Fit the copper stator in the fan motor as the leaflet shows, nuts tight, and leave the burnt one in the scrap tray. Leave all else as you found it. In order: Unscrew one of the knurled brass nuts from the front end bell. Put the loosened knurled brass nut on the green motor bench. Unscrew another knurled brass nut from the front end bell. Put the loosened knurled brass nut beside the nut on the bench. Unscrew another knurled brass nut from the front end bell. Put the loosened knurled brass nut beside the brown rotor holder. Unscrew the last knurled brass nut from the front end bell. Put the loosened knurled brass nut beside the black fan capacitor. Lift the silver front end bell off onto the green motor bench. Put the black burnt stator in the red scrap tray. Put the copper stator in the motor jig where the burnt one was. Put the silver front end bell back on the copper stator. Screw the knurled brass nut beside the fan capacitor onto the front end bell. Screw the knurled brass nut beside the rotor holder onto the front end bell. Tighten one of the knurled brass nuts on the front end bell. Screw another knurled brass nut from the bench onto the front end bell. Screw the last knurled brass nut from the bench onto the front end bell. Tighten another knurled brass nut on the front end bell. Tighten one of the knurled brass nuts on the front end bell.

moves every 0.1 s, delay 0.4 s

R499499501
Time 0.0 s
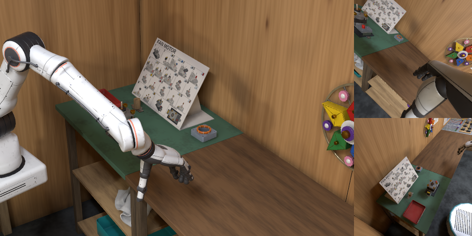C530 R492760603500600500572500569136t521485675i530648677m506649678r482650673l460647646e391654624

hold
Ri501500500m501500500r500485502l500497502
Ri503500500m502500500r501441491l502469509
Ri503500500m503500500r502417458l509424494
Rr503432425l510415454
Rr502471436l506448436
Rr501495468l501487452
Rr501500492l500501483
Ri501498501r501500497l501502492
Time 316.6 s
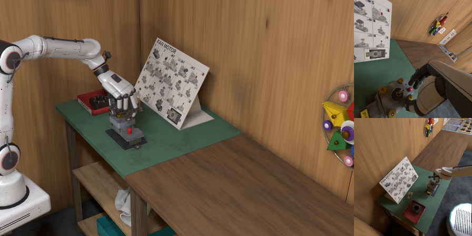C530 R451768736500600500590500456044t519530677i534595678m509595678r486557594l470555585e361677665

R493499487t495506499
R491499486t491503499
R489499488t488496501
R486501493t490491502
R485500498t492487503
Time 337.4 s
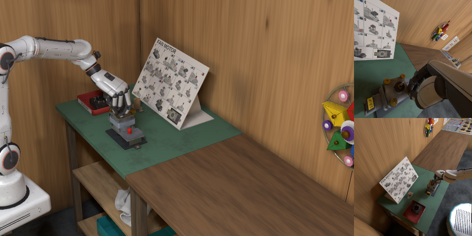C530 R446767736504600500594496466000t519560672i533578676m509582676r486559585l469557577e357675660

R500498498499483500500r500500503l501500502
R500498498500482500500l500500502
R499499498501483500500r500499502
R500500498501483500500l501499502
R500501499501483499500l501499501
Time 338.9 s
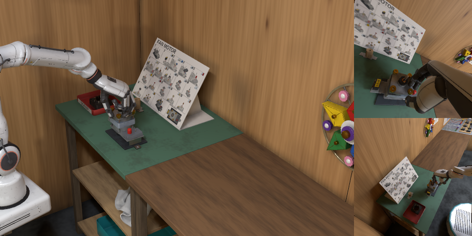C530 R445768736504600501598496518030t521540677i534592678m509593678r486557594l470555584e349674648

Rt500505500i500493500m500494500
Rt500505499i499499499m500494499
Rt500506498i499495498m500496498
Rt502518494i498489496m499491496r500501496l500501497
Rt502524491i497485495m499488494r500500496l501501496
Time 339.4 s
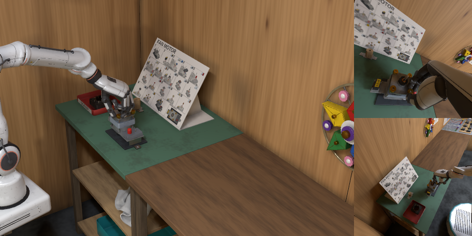C530 R445768736504600501598496518013t522549677i534583679m509584679r486557594l470555584e349674648

Rr500500496
Rt502523492i497486495r500500496l501501496
R500500499500501500500r500500496
R500500499500508500500r500501496l501501497
R499500499500516500500r500501496l500501497
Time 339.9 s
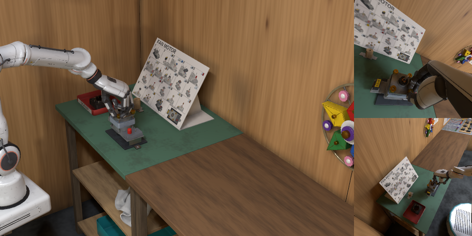C530 R445768736504600501598496518008t521552676i534581678m509582678r486557590l470556581e349674648

R499500499500519500500t503525491m499488495r500501496l500501497
R500501499499519500500t505528489i496484494m499486493r500501496l500501497
R500501498499519501500t506531487i496483493m499484492r500501497l500501497
R499501498499519501500t508532487m499483492r499501497
R499501498500515500500m499482491r499502498
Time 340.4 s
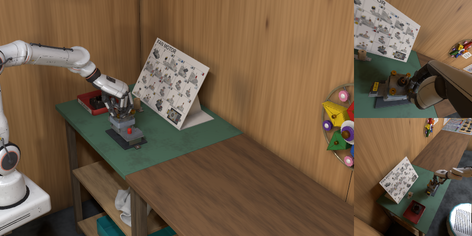C530 R445768736504600501600496502008t520552676i535581678m509582678r486558584l470558576e350674650

R499501497500510500500t510531487i495484494
R499501497499507501500
R500501497499507501500t512531487m498480491r500502499
R500499498501498500500
hold
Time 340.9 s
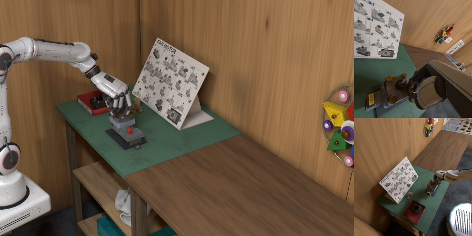C530 R445768736504600500596496472006t516554675i536579677m510584678r486560580l469559572e355675658

Rt514532487m498480490
hold
hold
R500499499t508518494i497491496m500490496
R500498499t500501500i499499500m501502501
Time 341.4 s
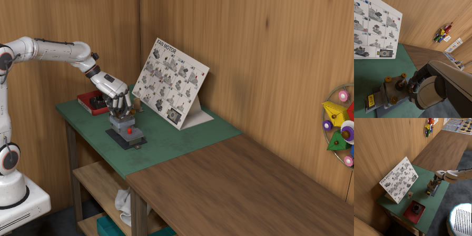C530 R445768736504600501595496470006t517554675i535579678m509584678r486561579l469559572e356675658

Rt499499500i499500500m501504501
Rt500498500i499500500m501504501
R500497499t500498499i499501499m501503500
R500495498t501498500i500502499m500503500
R500487498t502492500i500510499m500507499r500499502l500499502
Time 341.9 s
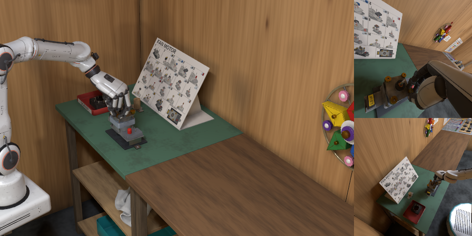C530 R445768736504600500595496470008t517553676i536581679m508583678r486561579l469559572e356675658

R500480500500499500500t503488501i501516499m500511500r500497509l501497508
R501474506499494500500t503489501i498512500m501507500r500498506l500498505
R502474511499488500500i498504501r500496506l501497505
R503480515500485500500t502498501r500497505l501498504
R504489517500483500500t501499500
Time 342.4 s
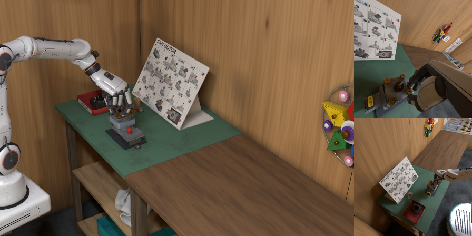C530 R445764736504600501595496470021t518546676i536588678m508591678r486560581l469559574e355675658

R504495518500482500500t501500500r500500503l501500503
R504497519500481499500r500501502
R504498518501482499500r500501502l500501502
R504499518501482500500r500501502
R504500518501482500500
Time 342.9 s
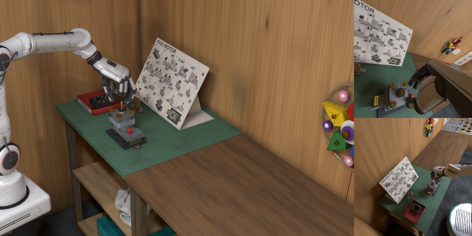C530 R447755744504600500600496495036t521538677i534595678m509596678r486556591l470555582e354675656

R503503517501482500500
R503512514501485500500
R503522511501489500500
R501526506501494500500
R500524501
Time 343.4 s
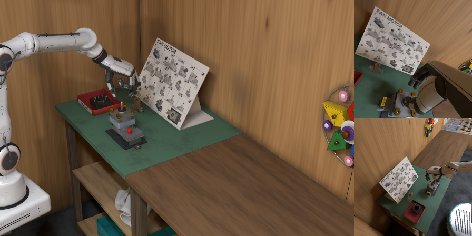C530 R449754754504600500595496530036t521538677i534595678m509596678r486557594l469555584e356675657

R499519499
R499514499501500500500
R499508499
hold
hold
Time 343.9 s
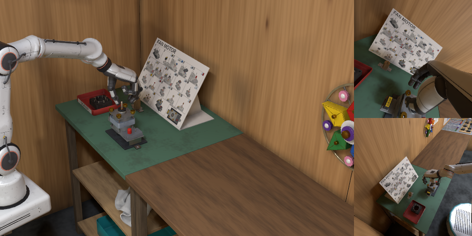C530 R450765759503600501590497543036t521538677i534595678m509596678r486557594l469555584e359675661

hold
Rt500505500i500494500m500495500
hold
Rt500505500i500494500m500495500
Rt500504500i500494500m500495500
Rt500504500i500494500m500495500
Rt500504500i500493500m500494500
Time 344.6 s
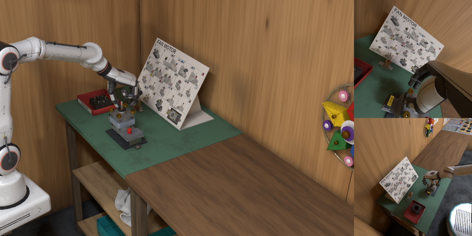C530 R450769759503600501590497543034t521539677i534594678m509595678r486557594l469555584e359676661

Rt500504500i500493500m500494500
Rt500504500i500499499m500494500
Rt500504500i499500499m500499500
Rt500505498i499493498m500496498
Rt501516494i498486496m499491495r500500497l501501497
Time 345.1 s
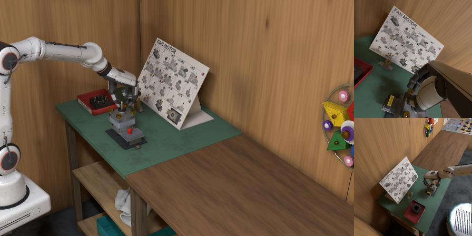C530 R450769759503600501590496543017t521546677i534584679m509586678r486557594l469555584e359676661

Rt502523492i497483495m499487494r500500496l501501496
Rt503526490i496484494m499486493r500500496
R500499498t504529489i496484494m499485493r500500496l501501496
R500499498500504500500t505532487i496482493m499484492r500500496
R500500498500512500500r500501496l501501497
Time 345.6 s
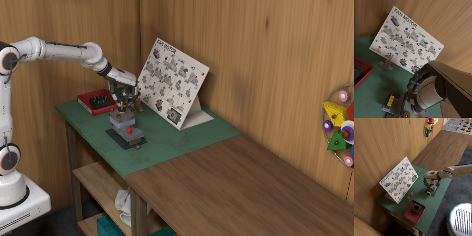C530 R450769759503600501590496543010t521550676i535580678m509583678r486557593l470556584e359676661

R500500498500515500500t505528489i495484494m499485493r500501496l500501497
R500500498500512500500t505529489m499484493r499501496l500501497
R500500498499508500500t507531487i495484493m499483492r499501496l500501497
R500500497499507500500r499501497l500501497
R500500497500507500500r500502497l500501498
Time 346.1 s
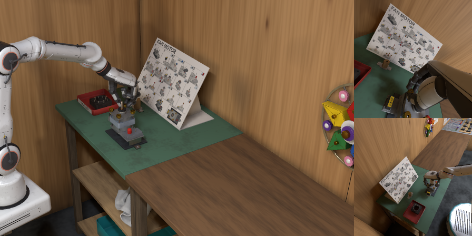C530 R450769759503600501593496536007t520552676i536578678m509582678r486558586l470557578e360676662

R500500497500507500500
R500500497499507500500
R500500497499507500500t509531488r499502499
R500499498500498500500
hold
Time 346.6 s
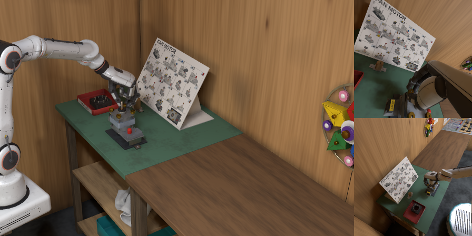C530 R450769759504600501598496520007t518552675i535578678m508582678r486559580l469559573e360676665

hold
hold
Rt510531488i495484494m499482491
Rt507521493i496489496m500488494
R500498498t501505499i499497499m500497499
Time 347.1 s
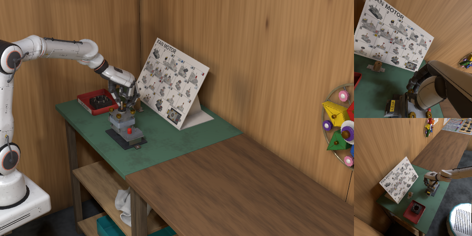C530 R450769759504600501598496517007t518552675i535578678m508582678r485561579l469560573e361677666

Rt500499500i500500499m501501500
R500498498t500499500i500501500m500501500
Rt501499500i500502500m500501500
R500496498t501498500i500502500m500502500
R500493498t501493500i500509499m500506499r500499502l500499502
R500485498t502488500i501517499m500512499r501495505l501497507
R500477498501498500500t502491501i498514500m501508500r500499507l500498505
R501470497501494500500i498506500r500499504l501497505
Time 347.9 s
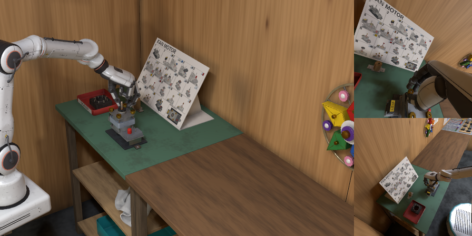C530 R450768759504600501598496517012t518549676i535580678m508585679r485561579l469560573e361677666

R503469495500489500500r500500503l501498504
R504475494500484500500t501500500r500500503l501499505
R504485494500482500500r500500503l501500503
R504492493500482500500i500499501r500500503l501500503
R504495493500482500500r500500503
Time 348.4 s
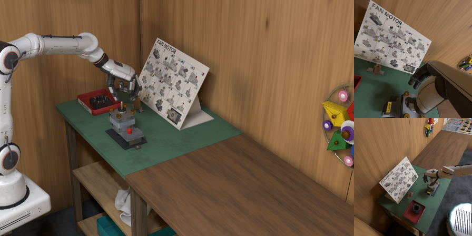C530 R450759758504600502598496521037t520538677i534597678m509596678r486559586l469557579e359676662

R505496493501482500500r500500503
R505498493501482500500
R505500493500482500500r500499502
R504501493500482500500
R504502493500482500500
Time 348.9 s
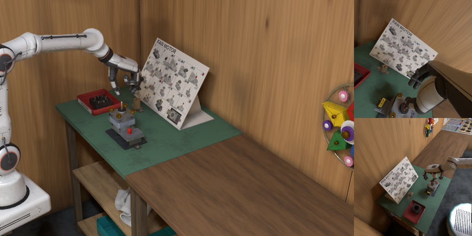C530 R452752756503600502586496551036t521538677i534595678m509595678r486558591l470555584e356675657

R505502492500482500500
R505501493500482501500
R504501493501482501500
R504501493500482500500
R504501493500481500500
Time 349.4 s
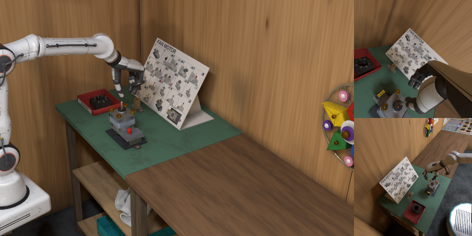C530 R454752753503600503563496577036t521538677i534595678m509595678r486557594l470555585e358675656

R504501494500481501500
R504502493500482501500
R504502493500482501500
R504502493500482500500
R504503494500482500500
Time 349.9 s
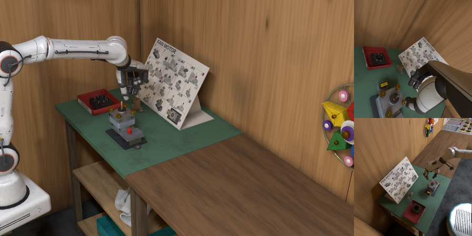C530 R457752750502600504533496594036t521538677i534595678m509595678r486557594l470555585e364676658

R503507494499483501500
R503517494499485501500
R502525496499489501500
R501526498
R500522499500499500500
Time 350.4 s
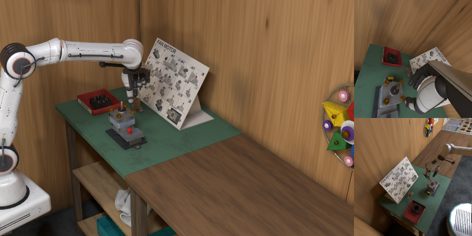C530 R459753747501600505499495600036t521538677i534595678m509595678r486557594l470555585e374679662

R499517499
R499512499500500500500
R499506499
hold
hold
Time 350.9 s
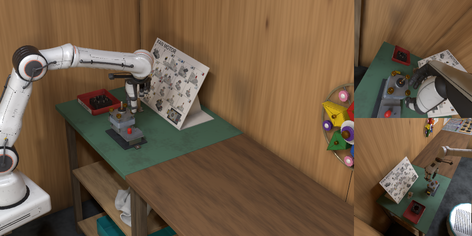C530 R460765745499600504482496598036t521538677i534595678m509595678r486557594l470555585e382682665

hold
hold
hold
R499499500
hold
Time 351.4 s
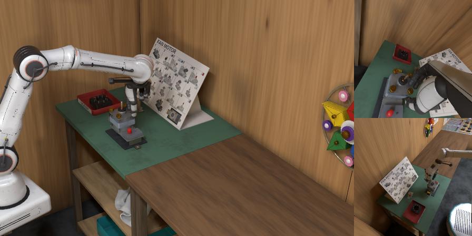C530 R460768745499600504482496598036t521538677i534595678m509595678r486557594l470555585e382682665

hold
R499499499
hold
Rt500501500i500497500m500498500
Rt500505500i500493500m500494500
hold
Rt500505500i500493500m500494500
Rt500504500i500493500m500494500
Rt500504500i500493500m500494500
Rt500505500i500493499m500494499
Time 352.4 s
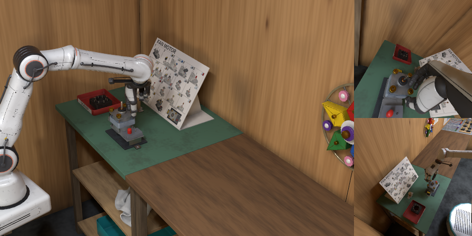C530 R460768745499600504482496598029t521541677i534590679m509591678r486557594l470555585e382682665

Rt500505500i500499499m500494500
Rt500505500i499500499m500494500
Rt500507498i498493498m500496498r500500499l500500499
Rt501517494i498487496m499492495r500500496l500501497
Rt502526490i497483495m499488493l501501496
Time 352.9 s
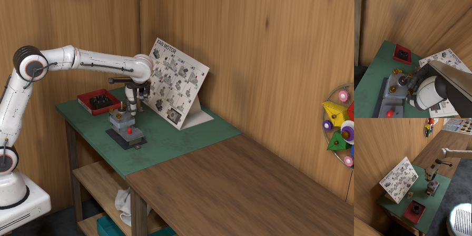C530 R460768745499600504482496598014t522547677i535582679m509583678r486557594l470555585e382682665

Rt503529489i496483494m499486493r500500496l501501496
Rt502522492i497487495m499490495r500500496l501501496
Rt502521492r500500496
R499499499500506500500r500501496l500501497
R499499499500514500500r500501496l500501497
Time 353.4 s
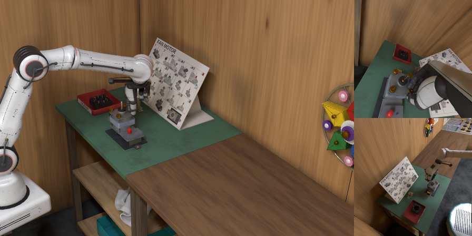C530 R460769745499600504482496598008t522551676i534580678m509581678r486557590l470556581e382682665

R499499498500518499500t502522492m500490495r500501496l500501497
R500499498500519499500t502525491i496485495m500488494r499501496l500501497
R500499498500520499500t504529489i496484494m499486493l500501497
R500499498500520499500t505531488i496483493m499484492r499502498l500501498
R500499498500520499500t507531488m499483492
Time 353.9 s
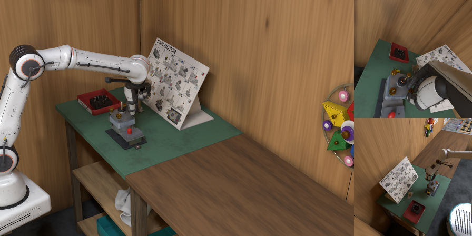C530 R460769745499600504495496600008t521551676i534580678m508580677r486558584l470558576e380681664

R501499498500520499500t509530488r500502499
R501498497500519499500i495486494r500502499
R501498497500519499500
R501498497500520499500t511529488i495484493
R501498497500520499500
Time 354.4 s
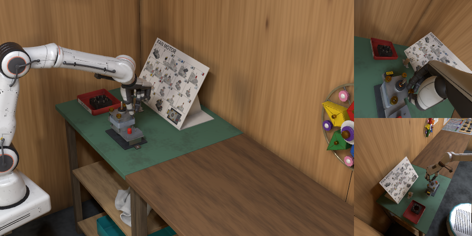C530 R459769745500600504532497595007t517551675i535578677m508582678r486560580l469559573e369677660

R500498497499520499500t512529489i495481493
R500498497499520499500
R500498497499514499500
Rt512528489m499481490
hold
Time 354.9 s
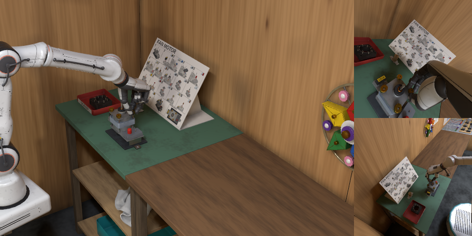C530 R459769745501600504563496577006t517553675i535580678m508581678r486561579l469559572e362675657

hold
Rt513525490i496484493m499482491
R502497496t506511496i498493497m500492496
Rt500499500i500501500m501500500
R501496497500501499500m500501500
